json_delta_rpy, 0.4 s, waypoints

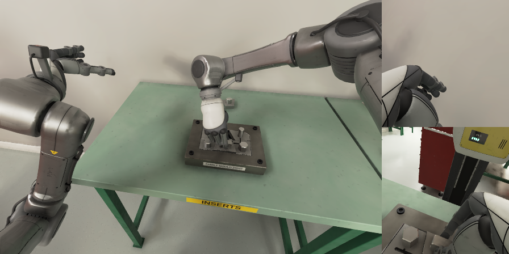R 534 -103 67, 1 -34 -94, -98 16 -6, 3, tips 16 37 134, 17 64 136, 7 49 67, -11 47 60. L 602 264 301, 83 -50 -23, -54 -83 -16, 104, tips 9 10 133, 25 -112 135, 7 -113 135, -11 -113 131. Base. Camera 140 2 488, 74 1 -67, 2 -100 0

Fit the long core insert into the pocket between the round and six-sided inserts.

{"right": {"position": {"x": 0.1, "y": 0.8, "z": -4.3}, "rotation": {"roll": 0.0, "pitch": -0.1, "yaw": 0.0}, "grip": 0.00, "thumb": {"thumb_x": 4.8, "thumb_y": 37.2, "thumb_z": -18.7}, "index": {"index_x": 7.2, "index_y": -37.0, "index_z": -20.2}, "middle": {"middle_x": 0.0, "middle_y": 0.0, "middle_z": -0.1}, "ring": {"ring_x": 0.0, "ring_y": 0.1, "ring_z": 0.0}}, "left": {"position": {"x": -0.1, "y": 0.0, "z": 0.0}, "rotation": {"roll": 0.0, "pitch": -0.1, "yaw": 0.0}}, "base": {"forward": -0.1, "left": -0.1, "turn_left": 0.0}}
